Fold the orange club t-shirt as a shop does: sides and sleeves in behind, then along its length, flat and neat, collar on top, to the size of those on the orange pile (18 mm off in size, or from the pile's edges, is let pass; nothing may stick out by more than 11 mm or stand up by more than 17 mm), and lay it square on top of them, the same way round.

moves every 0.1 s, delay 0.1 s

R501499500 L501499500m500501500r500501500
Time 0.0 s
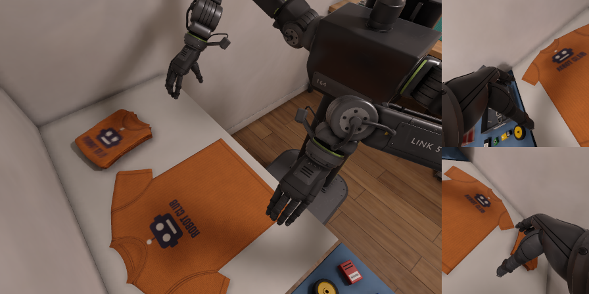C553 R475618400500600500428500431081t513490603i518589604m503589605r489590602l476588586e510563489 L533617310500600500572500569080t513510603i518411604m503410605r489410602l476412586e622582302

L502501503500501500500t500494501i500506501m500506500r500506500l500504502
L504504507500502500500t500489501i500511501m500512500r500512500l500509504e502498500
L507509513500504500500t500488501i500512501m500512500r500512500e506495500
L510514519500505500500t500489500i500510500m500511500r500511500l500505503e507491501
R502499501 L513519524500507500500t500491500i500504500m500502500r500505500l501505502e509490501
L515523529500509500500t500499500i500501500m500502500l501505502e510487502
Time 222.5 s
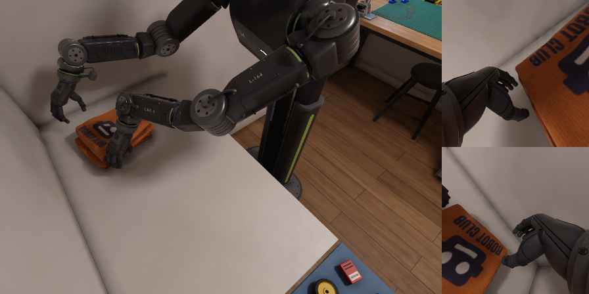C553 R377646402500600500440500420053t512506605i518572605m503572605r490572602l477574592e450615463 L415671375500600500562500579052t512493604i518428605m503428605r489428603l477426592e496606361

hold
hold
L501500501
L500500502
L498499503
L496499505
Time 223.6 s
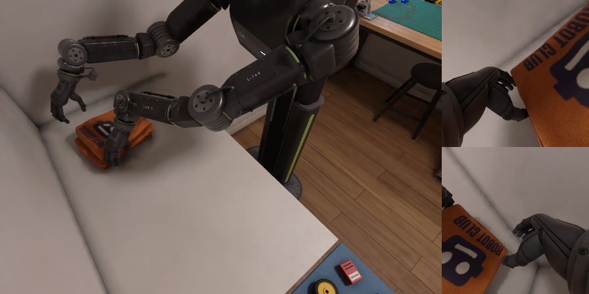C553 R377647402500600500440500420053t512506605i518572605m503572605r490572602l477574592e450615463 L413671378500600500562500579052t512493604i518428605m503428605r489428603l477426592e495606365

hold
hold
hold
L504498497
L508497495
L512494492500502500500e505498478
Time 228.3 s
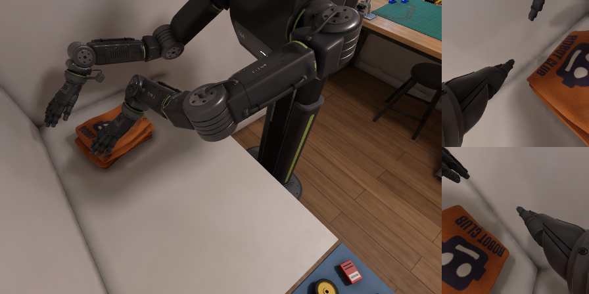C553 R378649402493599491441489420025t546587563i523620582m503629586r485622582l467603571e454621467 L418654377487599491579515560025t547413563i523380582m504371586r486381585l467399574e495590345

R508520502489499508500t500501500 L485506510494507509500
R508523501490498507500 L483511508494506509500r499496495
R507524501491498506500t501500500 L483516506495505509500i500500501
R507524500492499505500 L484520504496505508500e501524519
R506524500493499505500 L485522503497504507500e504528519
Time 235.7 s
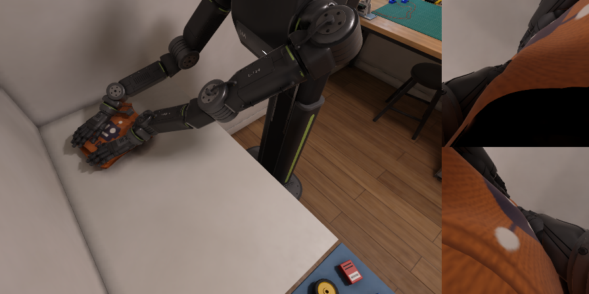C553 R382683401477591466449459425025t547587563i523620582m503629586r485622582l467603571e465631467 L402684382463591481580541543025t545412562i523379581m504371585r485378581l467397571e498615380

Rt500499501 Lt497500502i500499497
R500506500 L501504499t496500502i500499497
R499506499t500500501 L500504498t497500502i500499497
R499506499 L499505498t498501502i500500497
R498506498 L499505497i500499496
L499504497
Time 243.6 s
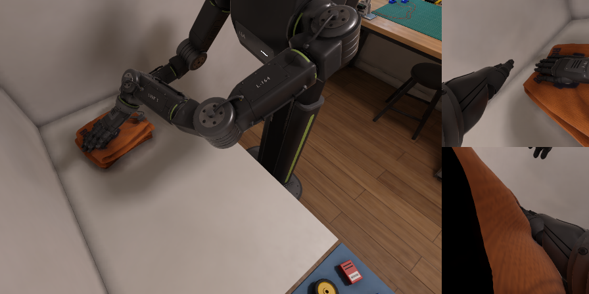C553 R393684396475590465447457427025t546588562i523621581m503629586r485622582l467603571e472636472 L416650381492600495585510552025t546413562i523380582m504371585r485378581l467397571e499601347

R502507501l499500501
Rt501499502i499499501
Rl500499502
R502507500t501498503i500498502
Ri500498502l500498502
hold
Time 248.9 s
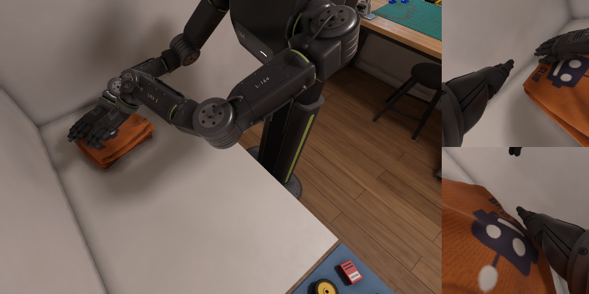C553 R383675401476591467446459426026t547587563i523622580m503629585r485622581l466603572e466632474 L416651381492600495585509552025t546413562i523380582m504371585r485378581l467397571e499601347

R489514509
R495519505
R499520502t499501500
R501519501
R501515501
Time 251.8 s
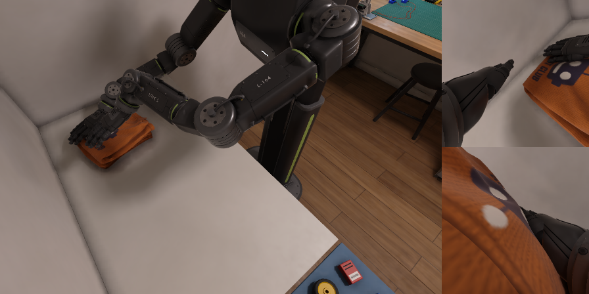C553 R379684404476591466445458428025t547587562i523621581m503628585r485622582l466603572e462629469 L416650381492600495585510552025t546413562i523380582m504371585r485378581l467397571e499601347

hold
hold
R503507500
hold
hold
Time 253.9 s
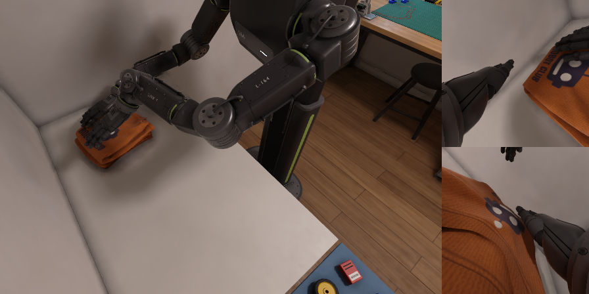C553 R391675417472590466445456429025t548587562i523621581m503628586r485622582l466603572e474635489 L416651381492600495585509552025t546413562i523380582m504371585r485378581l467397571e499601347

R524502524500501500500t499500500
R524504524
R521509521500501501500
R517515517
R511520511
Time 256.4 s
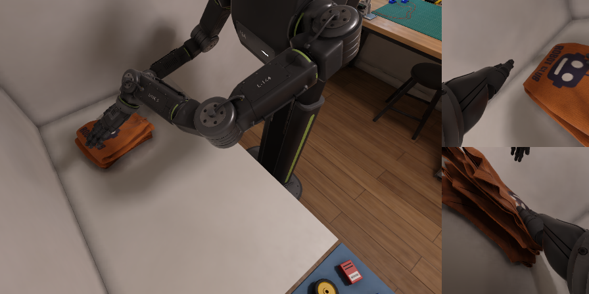C553 R401684428470588464444453432026t548587562i522621580m504629585r485622581l466603572e483635502 L416650381492600495585510552025t546413562i523380582m504371585r485378581l467397571e499601347

Rt499498503m501496505
Ri500494506r500498502
Ri499494506
Ri499494506m500495505
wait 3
Ri499494507r499499502
R502510501m500495505
Ri498494507
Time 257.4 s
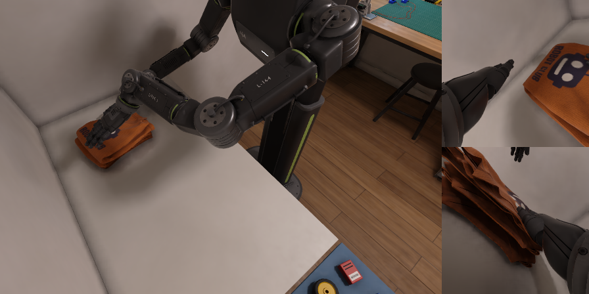C553 R401684428470588464444453431025t546587562i523621581m504629585r485622582l466603572e483635502 L416650381492600495585510552025t546413562i523380582m504371585r485378581l467397571e499601347

Rt501498503
hold
Rm500495506
hold
Ri499493507 L500500500
Rr500499501
L501500501
Rt501497503r500498501 L503502504500501500500e500498498
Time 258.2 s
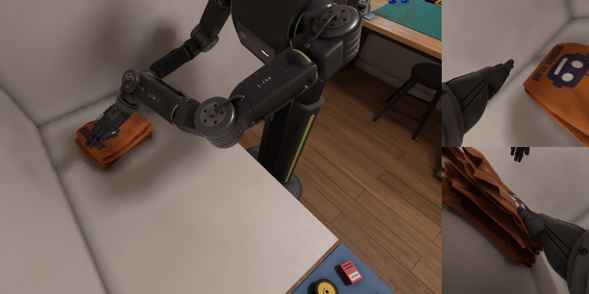C553 R401684428469588464444453432025t546587562i523621581m504629585r485622582l466603572e483635502 L417650381492600495585510552025t546413562i523380582m504371585r485378581l467397571e499601347

L507504508499503501500e500496496
L512507513499504502500e501496495
Rt500498503i498493506 L516509517499505503500e503500495
Rt498499503 L520511521499507503500
Rt497500503 L523513524498508504500
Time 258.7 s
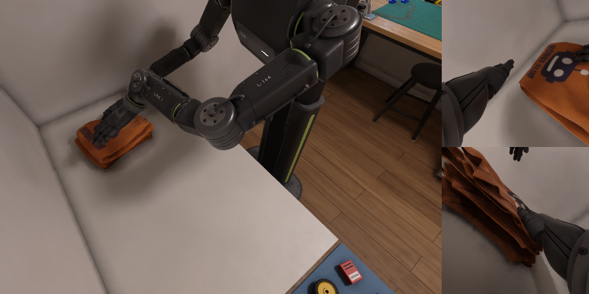C553 R401684428470588464444453432025t546587562i522620581m504629586r485621582l466603572e483635502 L420653385489599494587512548025t546413562i523380582m504371585r485378581l467397571e499601346

Rt496500503 L524514525498508504500
Rt497499503i499493507r501499502 L525515526498508504500
L524516526498509504500
Ri500493507 L524517526498509504500e506511502
L524517526498509504500e505510503
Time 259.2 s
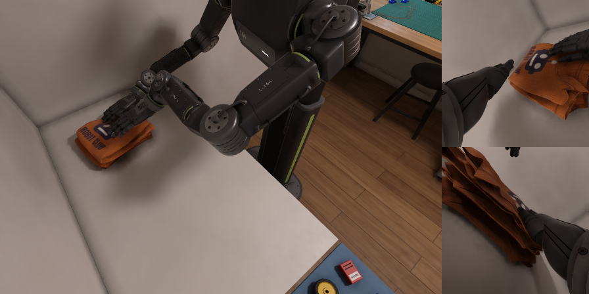C553 R401684428469588464444453432025t544588563i521620581m503629585r485622582l466603572e483635502 L430658395482598493591519537025t546413562i523380582m504371585r485378581l467397571e502605346

Rt498499502 L525516525499509503500e506512504
Ri500493508 L525516525500508502500e509517505
Rt497499502m501494506 L525516525500508502500
Rt497500503 L525517525500508502500
Rt498499503i500493507 L523518524500509502500
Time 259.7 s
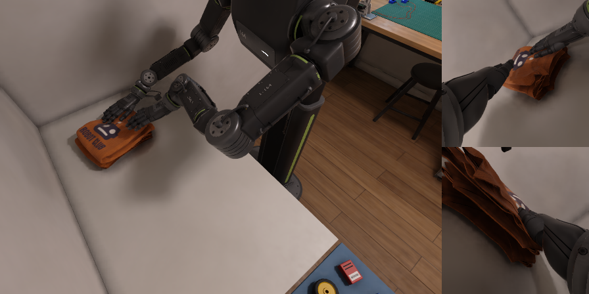C553 R401684428469588464444453432025t543588562i522620581m504629586r485622582l466603572e483635502 L440665405477597493594524526025t546413562i523380582m504371585r485378581l467397571e505611347

L521521521500510502500
Rt498499502 L517525517499510501500
L511527511e505510506
Ri501493507 L506527506e504509507
L502522503e503507506
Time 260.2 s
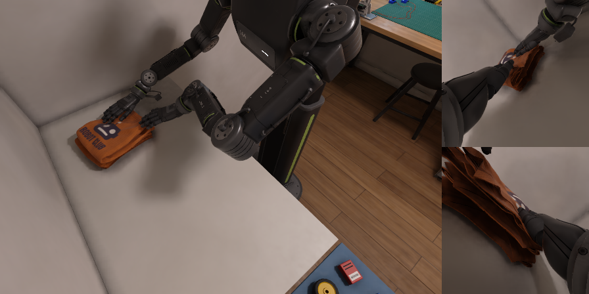C553 R401684428469588464444453432024t544588562i522620581m504629586r485622582l466603572e483635502 L447674412475597495596526514025t546413562i523380582m504371585r485378581l467397571e508617350

L500516501e503506504
L500510500e502504502
Lm500500501e501502501
Ri501494507
hold
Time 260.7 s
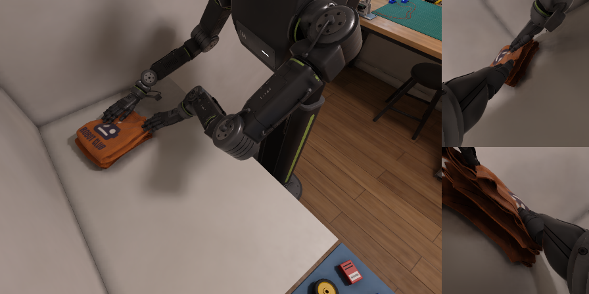C553 R401684428469588464444453432024t544588562i522620581m504629586r485622582l466603572e483635502 L447679413475597496596526514025t546413562i523380582m504370584r485378581l467397571e509619351

Rm500495505
Lm500501501
Lm500502501
Ri501494506r500499501 L499501500
L498501500m500501501
Ri501494505
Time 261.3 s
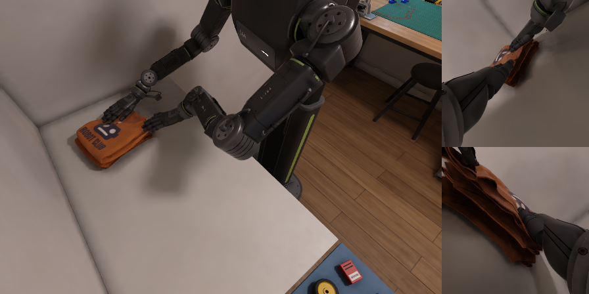C553 R401684428469588464444453432024t544588562i522621581m504629585r485622582l466603572e483635502 L447679413474597495596526514025t546413562i523380582m504371585r485378581l467397571e509619352

hold
Rm500495506 L499501500m500501502
hold
R501509500
Lm499502502
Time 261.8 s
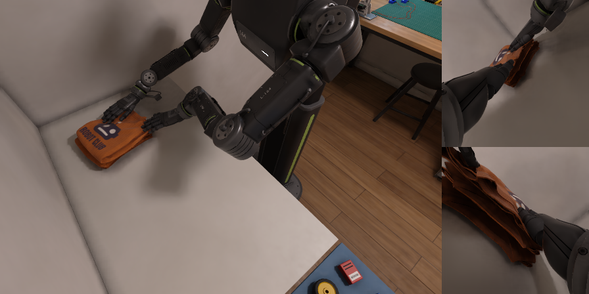C553 R401684428469588464444453432025t544588562i522621581m504629586r485622582l466603572e483635502 L447679413474597495596526514025t546413562i523380582m504371586r485378581l467397571e509619352

hold
Ri501494507 L500501499m500501501
Rr500499502 L501501498m500501501
Rm500494505 L503500497
L505500496501500500500m500502501
Rr500499500 L506500495
L506501495
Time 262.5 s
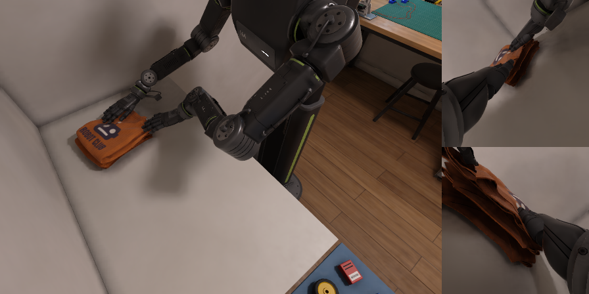C553 R401684428469588464444453432024t544588562i523621581m504629585r485622582l466603572e483635502 L448679412474597496596526514025t546413562i523380582m504371585r485378581l467397571e509619351

Rr500500499 L505501496
Rm500495506r500500499 L503501497m499501502
Lm499501502
Rr500500499 L501500499
Rr500500499 Lm500500501
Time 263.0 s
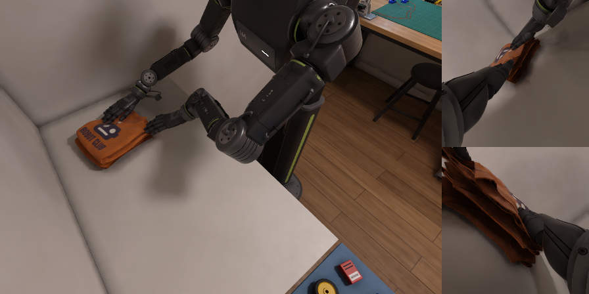C553 R401684428469588464444452432024t544588562i522620581m504629586r485621583l466603572e483635502 L449679411474597496595526514024t546413562i523380581m503372586r485378581l467397571e511619349

Rr500500498 Li499500500
Rr500500498 Lm501500500
Rr500501497 Lm500500499
Ri501494506m500495505r500501496 Lm500500499
Rr500502495 Lm500501500
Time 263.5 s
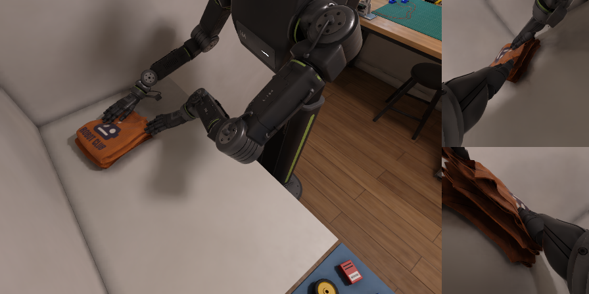C553 R401684428469588464444452432024t544588562i522620582m504629586r485621583l466603572e483635502 L450679411474597496595526514024t546413562i522379581m504373588r485378581l467397571e511619349

Rr500503494 Lm500500499
Rr500500498 Lm500500499
Rr500501500 Lm500496494
Rr500500502 Lm500499497
Rt498499502m500495505r500500502 Lm501496493
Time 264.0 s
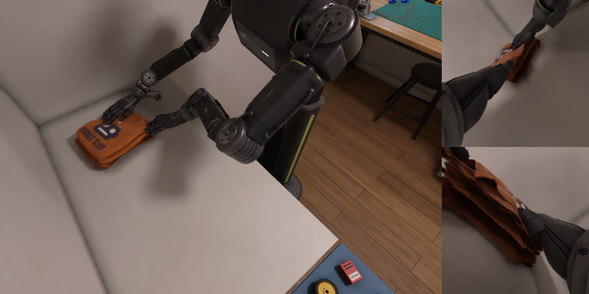C553 R401684428469588464444453432024t544588562i522621581m504629586r485624577l466603572e483635502 L450679411474596496595526514024t546413562i522379581m503373589r485378581l467397571e511619349

Rr500497504 Lm501499496
Rt498500502 Lm501498494
Rt497500501 Lm500498496
Rt498500502 Lm500500501
Rt498499502i501493506r500499501 L500499500i501500500m499501502
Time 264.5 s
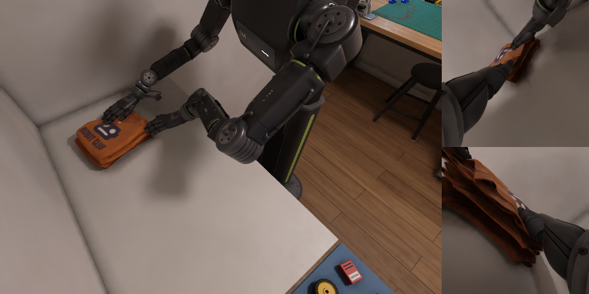C553 R401684428469588464444453432024t544588562i522621581m504629585r485622581l466603572e483635502 L450679411474597496595526514025t546413562i522379581m504371583r485378581l467397571e511619349

Rm501496506r500499502 L500496499m500502503
L501492499
L502487498m500500501
Rt497500502 L503483498500499499500e496491493
Rt499499502m500495505 L503479497500498496500
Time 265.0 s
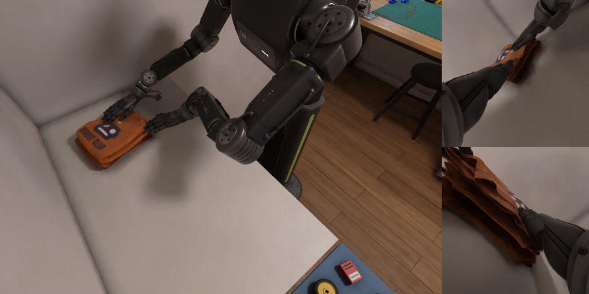C553 R401684428469588464444453432024t544588562i523620581m504629586r485622581l466603572e483635502 L450677410474597496595526514025t546413562i523379581m504371585r485378581l467397571e511618348

Rt498500502 L503477497501498494500
Rt498499502i501493507 L502475496501498493500
L502475498502498493500e480469493
Rt498499502 L503475496501497493500e470453494
Rt497500502 L503476496501497494500e468447496
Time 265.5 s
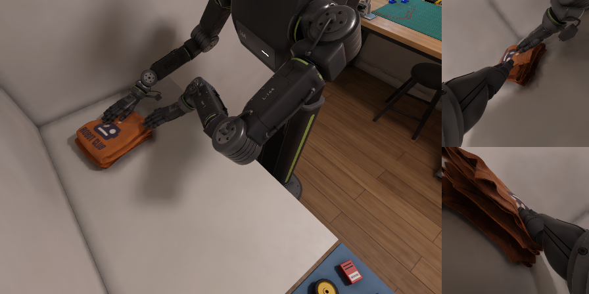C553 R401684428469588464444453432024t544588562i523620581m504629586r485622582l466603572e483635502 L451668409481598497597519517025t546413562i523379581m504371586r485378581l467397571e508613345

Rt499499502i500493508 L503478495500498494500e474451498
Rr500498501 L503482495500498495500e482462498
Rt498500502i500493508 L502486496e488473500
Rt498499502 L501491498500499497500
L500495499
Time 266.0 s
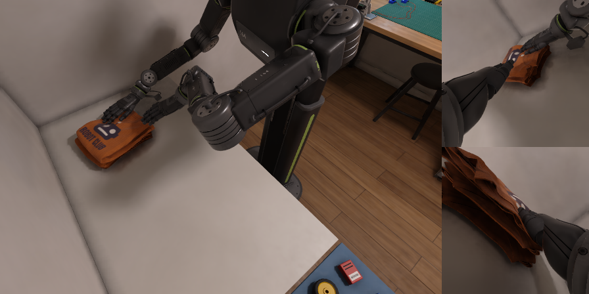C553 R401684428469588464444453432024t544588562i522620581m504629586r485622582l466603572e483635502 L453660408487599497597513520025t546413562i523379581m504371586r485378581l467397571e498596343

Rr501499501
Rt497500502
Rr501499502
hold
Ri501493507
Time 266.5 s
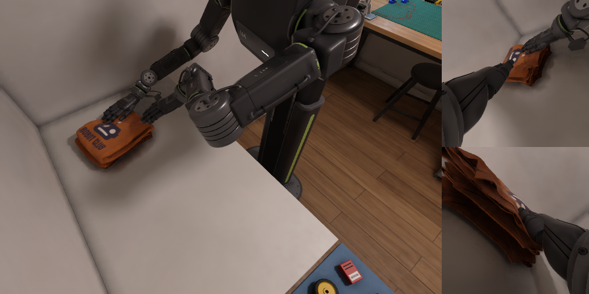C553 R401684428469588464444453432024t543588562i522621582m504629586r485622581l466603572e483635502 L453659407489599497597511520025t546413562i523379581m504371586r485378581l467397571e497594343

Rt499499502r500498502
L500500499
R501508501r500499501 L501500497500502501500
R501506501t498499502 L503501494500504502500
R500502501503500498500 L505502489500507503500
R500496501i501494506 L506503484500509504500
R500489500503500497500t497500502i501494506 L505505478500512505500
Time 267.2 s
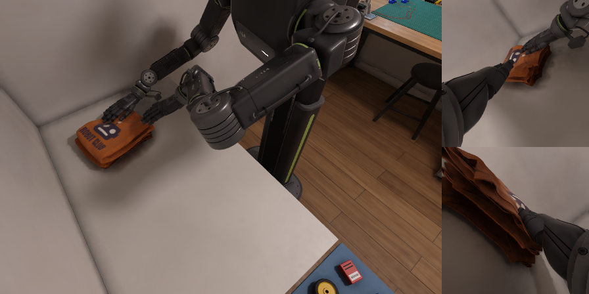C553 R401684428469588464444453432024t543588562i523620582m504629586r485621582l466603572e483635502 L453659406487599498598513517025t546413562i523379581m504371586r485378581l467397571e499593341

R500481500 L505508474499514506500
R500476498504500497500t498501500m500497502r500501500 L503509472500515507500e521492471
R500472497505500496500t502501499i500499501r500501499 L502510472500516507500
R500470493506500496500t504500499i499503497m500503496 L501510474501516506500
R499470488507499495500t505499499i499505495 L500511475501516506500
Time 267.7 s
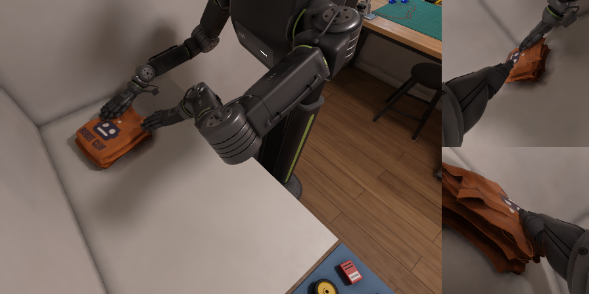C553 R401677428473591468443458430019t541588564i523615587m504624590r485622582l466603572e485636502 L454662396479598500598521498025t546413562i523379581m504371586r485378581l467397571e506591330

R498471484507499495500t502500499i499505495m499503498 L498511476501515505500
R498472481507500495500t502500499m499501499 L497511477501514505500
R498472479507500495500m500501499 L496511479501513505500
R498473478506500495500t501499500m500501499 L495511479501513505500
R498474477506499495500t499500500 L494512480501513505500
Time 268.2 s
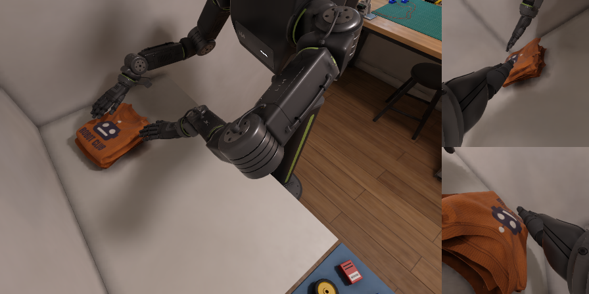C553 R400666422480595476441469426024t546588562i522621581m503628587r485622582l466603572e480636497 L452666387473596507594528479025t546413562i523379581m504371586r485378581l467397571e514590322

R498474476506499495500t501500500 L493512482501514504500
R498475475507499495500t501500500 L492513483502514504500
R498477474507499495500 L490513484502514504500
R499478472507499495500 L489514485502513504500
R499480472507499495500 L487515485501512503500
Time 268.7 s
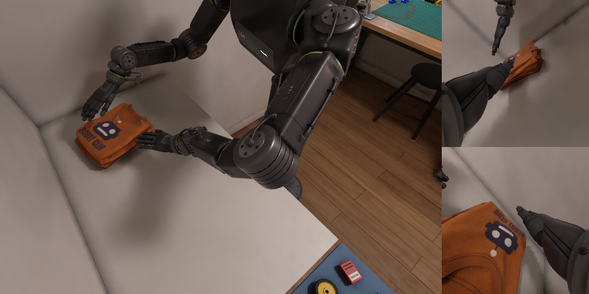C553 R399657412487598485440480423025t547587562i522621581m504629586r485622582l466603572e471634487 L448671380469594514586534462025t546413562i523379581m504371586r485378581l467397571e521594319

R499481471506499495500 L487515486501512503500
R499482471506499495500 L487516486501513503500
R500483470507499495500 L489516487501514503500
R501484471507499495500e475480473 L491517488501514502500
R502486473507499495500e475477479 L494517492501510502500e512538521
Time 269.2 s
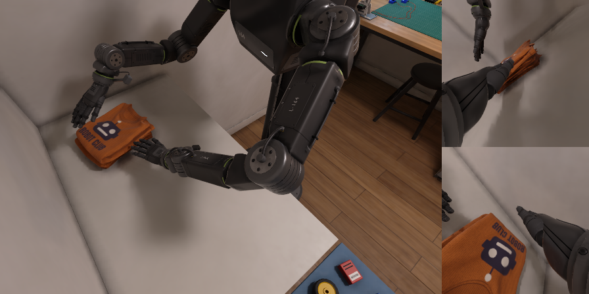C553 R399650401495600494440492421025t547587562i522621581m504629586r485622582l466603572e462629475 L442677375468592522576538447025t546413562i523379581m504371586r485378581l467397571e527606321

R502489476505500496500e477477485 L496517497501506501500e507530520
R502491481504500497500e482481488 L497515502e502522517
R503494486503500498500e487486491 L497512504e498514513
Re492491494 L498507504e497508509
Le497504505
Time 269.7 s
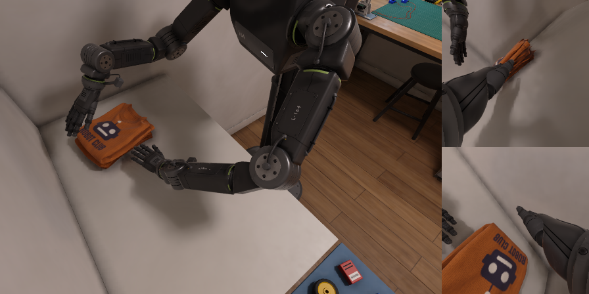C553 R399645392500600502440502420025t547587562i522621581m504629586r485622582l466603572e454622469 L440684374470592526570540441025t546413562i523379581m504371586r485378581l467397571e530617328

L500501502
hold
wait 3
R501499500
L502498501
hold
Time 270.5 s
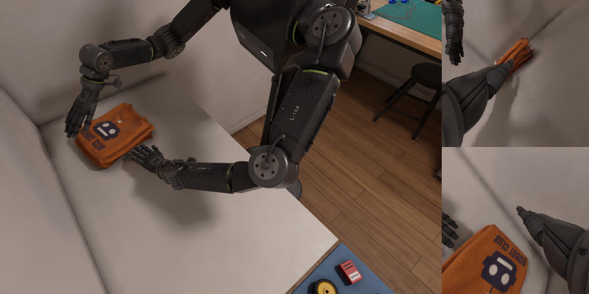C553 R399645391501600502440502420025t547587562i522621581m504629586r485622582l466603572e453621468 L440685374469592526570540441025t546413562i523379581m504371586r485378581l467397571e530618329

hold
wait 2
L500498501
L499497501
L498497502
L497497503
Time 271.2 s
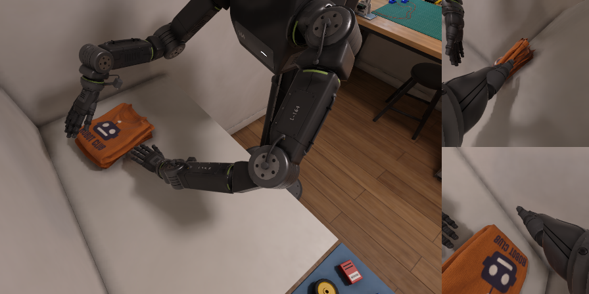C553 R399645391501600502440502420025t547587562i522621581m504629586r485622582l466603572e453621468 L440684375469592526570540441025t546413562i523379581m504371586r485378581l467397571e530617328

L496498503
L495498504
L495498504
L494498505
L494498505
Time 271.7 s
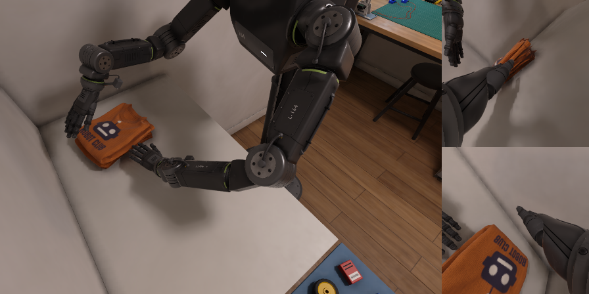C553 R399645391501600502440502420025t547587562i522621581m504629586r485622582l466603572e453621468 L438684376470592526570540441025t546413562i523379581m504371586r485378581l467397571e528617329

L494499506
L495499505
L495499505
L496499505
L496499505
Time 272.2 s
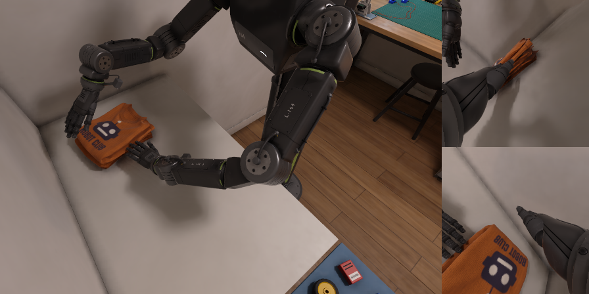C553 R399645391501600502440502420025t547587562i522621581m504629586r485622582l466603572e453621468 L435684378469592526570540441025t546413562i523379581m504371586r485378581l467397571e525617331

L497499504
hold
hold
hold
L503499500m500500499
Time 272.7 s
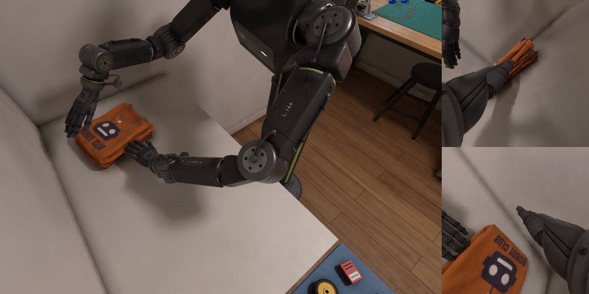C553 R399645391501600502440502420025t547587562i522621581m504629586r485622582l466603572e453621468 L434683379469592526570540441025t546413562i523379581m504371586r485378581l467397571e524617332

L505499498
L508499494
L511499490
L510499486
L508499483m500500501
